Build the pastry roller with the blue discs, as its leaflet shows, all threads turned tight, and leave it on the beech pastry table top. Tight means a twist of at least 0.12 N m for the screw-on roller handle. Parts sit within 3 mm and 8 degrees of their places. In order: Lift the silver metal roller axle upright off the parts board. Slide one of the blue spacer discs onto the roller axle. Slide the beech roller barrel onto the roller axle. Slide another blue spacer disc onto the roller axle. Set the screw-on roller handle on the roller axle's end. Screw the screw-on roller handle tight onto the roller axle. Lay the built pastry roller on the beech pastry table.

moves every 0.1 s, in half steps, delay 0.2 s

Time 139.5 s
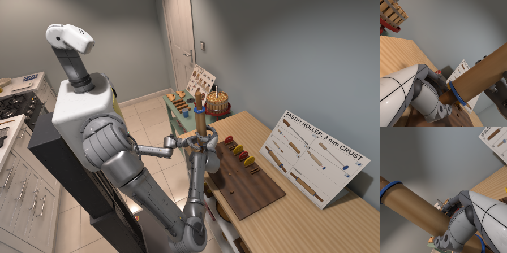C538 R501668455443500582582500557048t513517634i525581635m507582635r489544566e482661316 L500702458568500427427502432024t515473634i526432635m507432635r489432632e369680457

Rt503536491i499483496r500501497 Lt498468489
Rt503536491r500501497 Lt498468489
Rt503536491 Lt498468489
R499498502t503536490r500501499 Lt498468489
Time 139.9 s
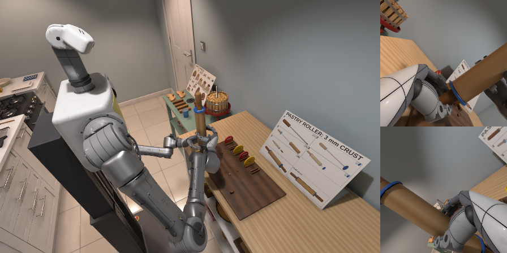C538 R501668455443500582582500557048t513517634i526581635m507581635r489545562e483661316 L500702458568500427427502432024t515473634i526432635m507432635r489432632e369680457

R498498503t503536490r500501499 Lt498468489
Rt503536490 Lt498468489i496518493
Rt503536490 Lt498468489
Rt503535491 Lt499468489
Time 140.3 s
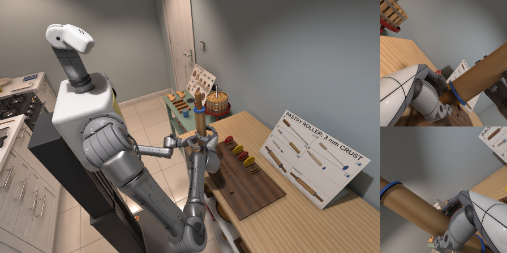C538 R501668456443500582582500557048t513517634i526581635m507581635r489546560e482662317 L500702458568500427427502432024t515473634i526432635m507432635r489432632e369680457

Rt503535491 Lt499480495i499511496m500507497r500504499
Rt503536490 Lt500497500i501502500m500501500r500501500
Rt503536490 Lt500501500i501500500m500499500r500499500
Rt503536490 Li500499500
Rt503536490 Lt500500499m500499500r500499500
Rt502535491 Li500499500m500499500r500499500
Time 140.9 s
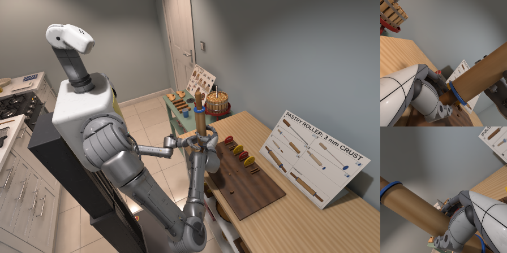C538 R501668456443500582582500557048t513517634i526581635m507581635r489546560e482662317 L500703458568500427427502432028t514475634i526431636m507430635r489431632e369680457

Rt502535491 Lt500503500i500496500m500496500r500495500
Rt502536490 Lt499506500i499490500m500492500r500490500
Rt502536490 Lm500492500r500490500
Rt502536490 Lt500502500
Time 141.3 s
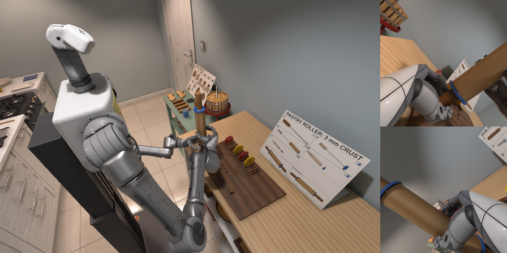C538 R501668456443500582582500557048t513517634i526581635m507581635r489546560e482662317 L500703458568500427427502432035t514477634i526426636m507426635r489426632e369680457

Rt502536490 Lt500499500
Rt502536490
R498494499t502536490 L496498502t500501500i500497500m500497500r500497500
R497486501t502535490 L491498507t499505500i500494500m500493500r500494500
R497474501t502536490 L486498512t499508500i500492500m500491500r500492500
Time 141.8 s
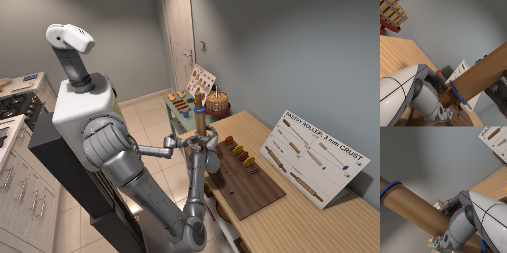C538 R501668455443500582582501557048t513517634i526581635m507581635r489546560e482662317 L500703458568500427427502432043t514479634i525419636m507420635r489419632e368680457

R496458500t502536490 L476500521
R497448498t502536490 L469498528
R502444489499500497500t502536490 L465494533
R511448474493500496500t502536490 L465488535
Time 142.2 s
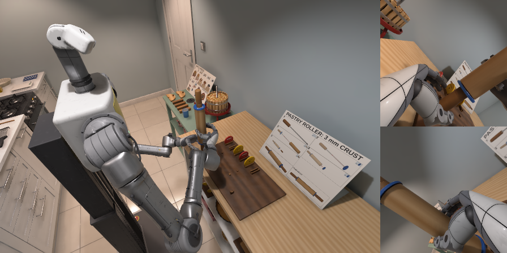C538 R502661455443500582582500557048t513517634i526581635m507581635r489546560e477665318 L496703463568500427427502432059t513487634i525412636m507411635r489411632e365679460

R525458454488502493500t502536490 L464480537
R535468437484502491500t502536491 L463470536
R541474422481504489500t502536491 L460460537
R545476415479504488500t502536490 L460456537e462484529
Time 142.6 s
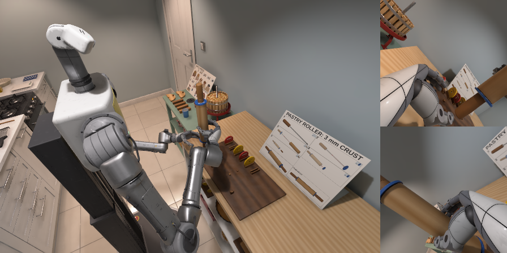C538 R507653447444510583583501556048t513517634i526581635m507581635r489546560e477663311 L488699471568500427427502432059t512487634i525412636m507411635r489411632e357677466

R545478415477502489500t502536490m500484495 L464456534
R547480416475502488500t502536490 L468462530
R550486416475504488500t502536490 L478472522
R549494413474504485500t502536490 L485484514
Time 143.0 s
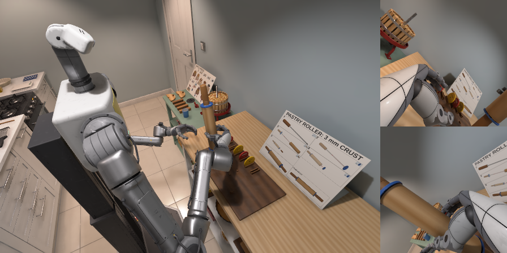C538 R517650428448529581585504553048t513517634i526581635m507581635r489546560e483649295 L481690478568500427427502432059t512487634i525412636m507411635r489411632e349674472

R550500411472504484500t502536490 L491492507
R551502409471504485500t502536490
R551504409471504485500t502536490
R550504411470504484500t502536490
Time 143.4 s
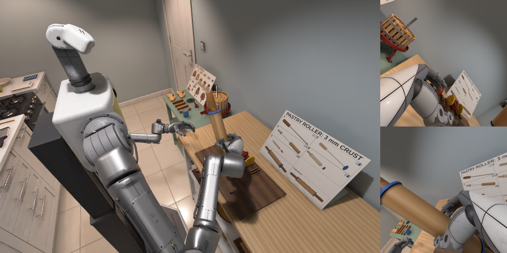C538 R528651409455550574587505549048t513517634i526581635m507581635r489546560e486630281 L479688480568500427427502432059t512487634i525412636m507411635r489411632e347673474

R550506411470504484500t502536490 L497498501
R549506413470504484500t502536490
R549506413470504484500t502536490
R549510413471504485500t502536490
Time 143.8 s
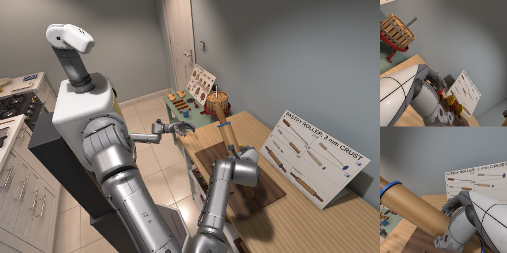C538 R540654389464569562589506545048t513517634i526581635m507581635r489546560e486612272 L480688480568500427427502432059t512487634i525412636m507411635r489411632e347673474

R548516415473504487500t502536490
R548522415475504488500t502536490
R547526416478504487500t502536490
R546530418478504487500t502536490
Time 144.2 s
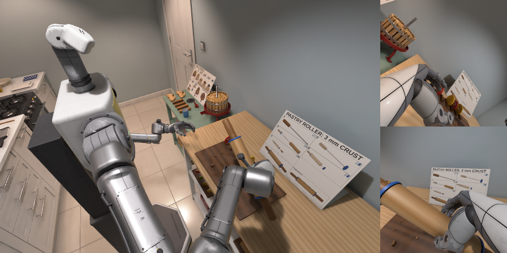C538 R551659370473583548591505542048t513517634i526581635m507581635r489546560e485600268 L480688480568500427427502432059t512487634i525412636m507411635r489411632e347673474

R545532420478502490500t502536490
R546532418478502490500t502536490
R546532418479504488500t502536490
R546534418478504487500t502536490
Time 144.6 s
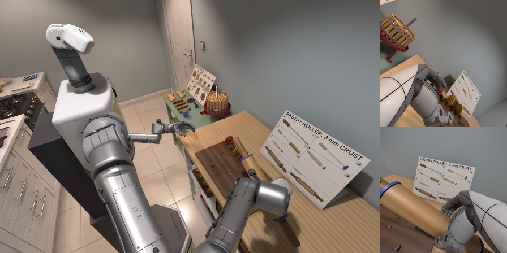C538 R562667351481592535592504539048t513517634i526581635m507581635r489546560e484596267 L480688480568500427427502432059t512487634i525412636m507411635r489411632e347673474

R546534418477504489500t502536490
R545532420478504490500t502536490
R545532420479504488500t502536491
R545532420479504488500t502536490
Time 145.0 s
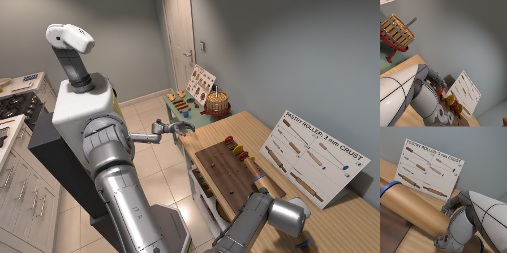C538 R572676333489597521593503536048t513517634i526581635m507581635r489546560e484597267 L480688480568500427427502432059t512487634i525412636m507411635r489411632e347673474

R545532420478504487500t502536490
R545532424479504488500t502536490
R540534433484502491500t502536490
R534532441490502494500t502536490
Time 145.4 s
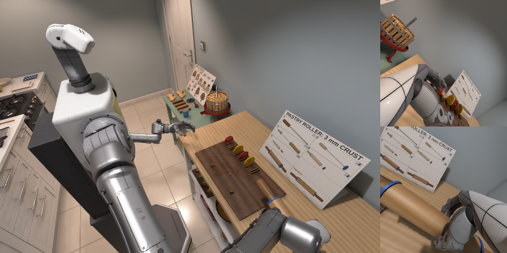C538 R583684315497600506594501534048t513517634i526581635m507581635r489546560e485602269 L480688480568500427427502432059t512487634i525412636m507411635r489411632e347673474

R528532449493502496500t502536490
R524530456t502536490
R520528463t502536490
R518522469t502536490
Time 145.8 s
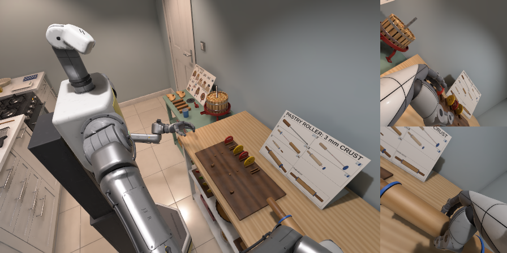C538 R590693303499600501594500533048t513517634i526581635m507581635r489546560e488607272 L480688480568500427427502432059t512487634i525412636m507411635r489411632e347673474

R511516477t502536491i497484497
R506506485t502536490
Rt502536490
Rt502536491
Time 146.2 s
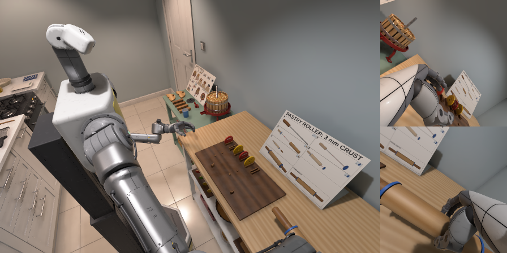C538 R593698297499600501594500533048t513517634i525581635m507581635r489546560e491611275 L480688480568500427427502432059t512487634i525412636m507411635r489411632e347673474

Rt502536491i499483496
Rt502536491
Rt502536490
Rt502536490m499483495
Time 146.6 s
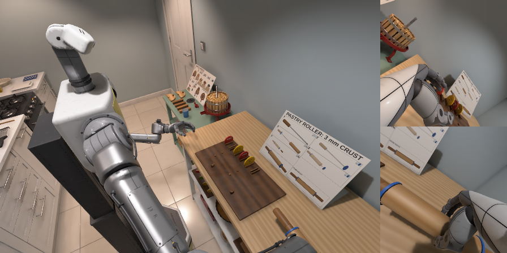C538 R593698297500600501594500533048t513517634i526581635m507581635r489546560e491611275 L480688480568500427427502432059t512487634i525412636m507411635r489411632e347673474

Rt502536490
R496490502t502536490
Rt502536491
Rt502536491
Rt502536491
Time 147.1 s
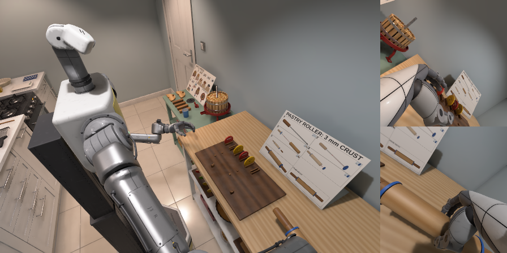C538 R593698297500600501594500533048t513517634i526581635m507581635r489546560e491610275 L480688480568500427427502432059t512487634i525412636m507411635r489411632e347673474

Rt502536491
R497502501t502536491
R496512502t502536490
R496524502498500499500t502536490
R496532502t502536490
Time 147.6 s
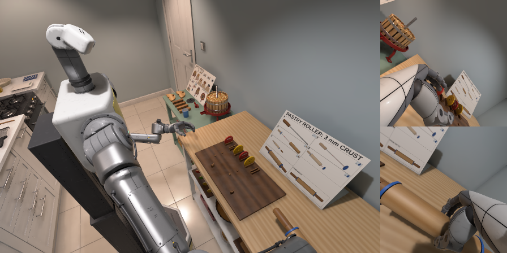C538 R593700297500600501595500533048t513517634i526581635m507581635r489546560e491612275 L480688480568500427427502432059t512487634i525412636m507411635r489411632e347673474

R496536502t502536491e512524519
R497532501t502536491
R497524501498500499500t502536491
R495514501t502536490
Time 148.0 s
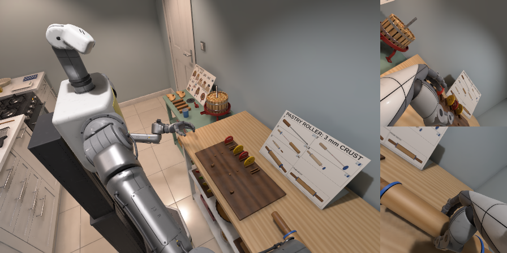C538 R593708297500600501594500533048t513517634i526581635m507581635r489546560e492617279 L480688480568500427427502432059t512487634i525412636m507411635r489411632e347672474

R495506501t502536490
R496502500t502536491
R497502501t502536491
R498500503t502536491
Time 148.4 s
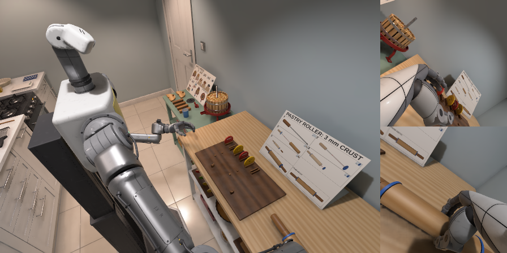C538 R593712297500600500594500533048t513517634i526581635m507581635r489546560e492619280 L480688480568500427427502432059t512487634i525412636m507411635r489411632e347672474

Rt502536490
Rt502536490
Rt502536491
Rt502536491
R497498501t501531493i498486497m500486496
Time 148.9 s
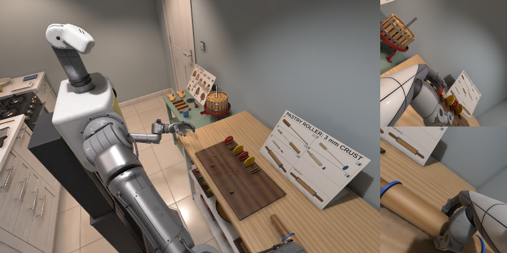C538 R593713297500600500594500533048t513517634i526581635m507581635r489546560e493620281 L480688480568500427427502432059t512487634i525412636m507411635r489411632e347672474

Rt500513498i499494499m500494498
Rt500499500i500501500m499500500
Rm500501500
Ri500501500m500501500
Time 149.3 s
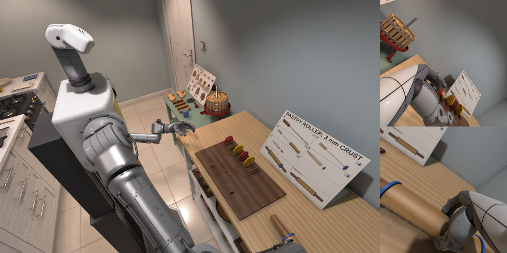C538 R593713297500600500594500533050t513515634i526581635m507582635r489546560e493620281 L479688480568500427427502432059t512487634i525412636m507411635r489411632e347672474

Rt500501500i500501500m500501500
Rt500499500i500502500m500503500
Rt499496499i500506500m500506500r500499502
Rm500506500r500499506
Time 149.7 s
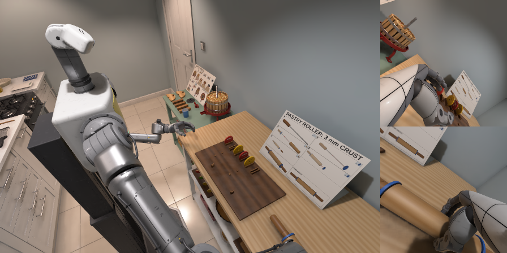C538 R593713297500600500594500533054t512513634i526583635m507583635r489546560e493620281 L480688480568500427427502432059t512487634i525412636m507411635r489411632e347672474

Rt500498500m500503500r500498508
Rt500501500i500502500m500501500r500498507
R496488502t500499500i500505500m500504500r500499505
R496478502t499496500i500508500m500507500
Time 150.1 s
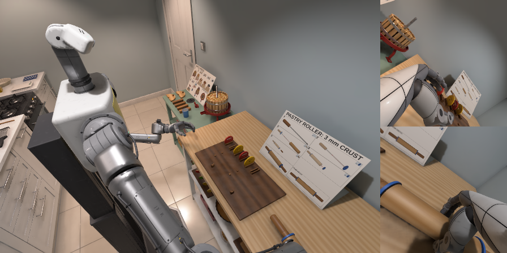C538 R593713297500600500594500533063t512510634i526588635m507589635r489544568e493620281 L480688480568500427427502432059t512487634i525412636m507411635r489411632e347672474

R496462500t499495500i500507500m500507500r500500502
R496448500
R492438498
R484430495
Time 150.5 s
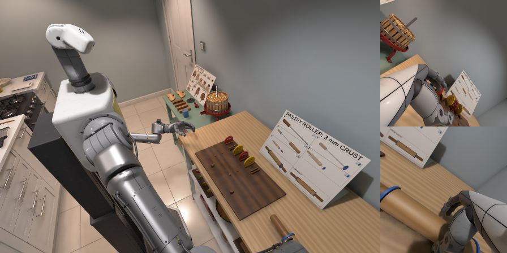C538 R593706297500600500595500533074t511506634i526596635m507596635r489544571e492616278 L480688480568500427427502432059t512487634i525412636m507411635r489411632e347672474

R474424489
R464422486
R461422484
R461426484
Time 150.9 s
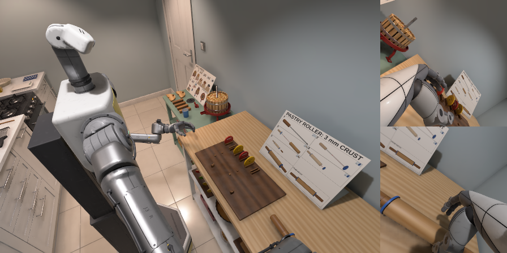C538 R588689294501600500595500533075t511505634i526596635m507596635r489544571e487603270 L479688480568500427427502432059t512487634i525412636m507411635r489411632e347672474

R466442487
R475458492
R486478496
R493490500
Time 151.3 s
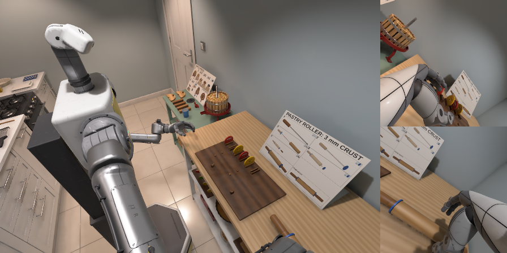C538 R582679292501600500595500533075t511505634i526596635m507596635r489544571e481590265 L479688480568500427427502432059t512487634i525412636m507411635r489411632e347672474

hold
hold
hold
hold
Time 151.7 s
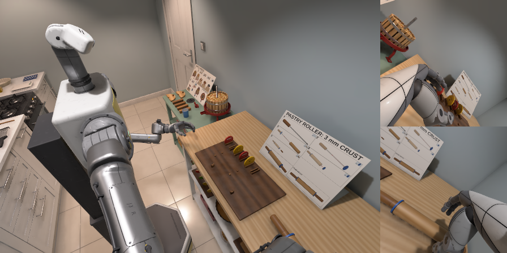C538 R582678292500600500594500533075t511505634i526596635m507596635r489544571e481588264 L480688480568500427427502432059t512487634i525412636m507411635r489411632e347672474

hold
hold
hold
hold
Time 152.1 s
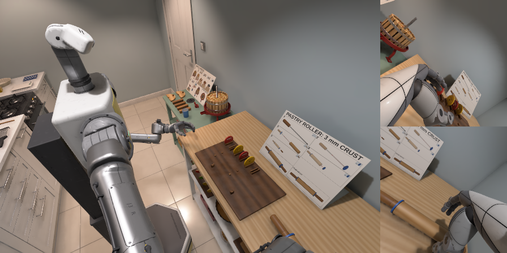C538 R582678292500600500594500533075t511505634i526596635m507596635r489544571e481588264 L479688480568500427427502432059t512487634i525412636m507411635r489411632e347672474

hold
hold
hold
hold
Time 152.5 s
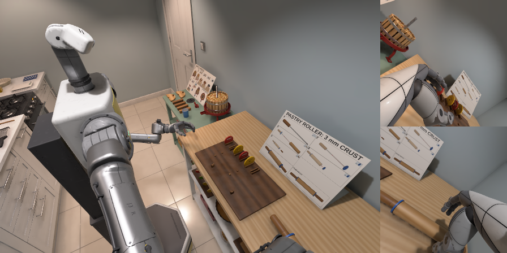C538 R582678292500600500594500533075t511505634i526596635m507596635r489544571e481588264 L480688480568500427427502432059t512487634i525412636m507411635r489411632e347672474

done
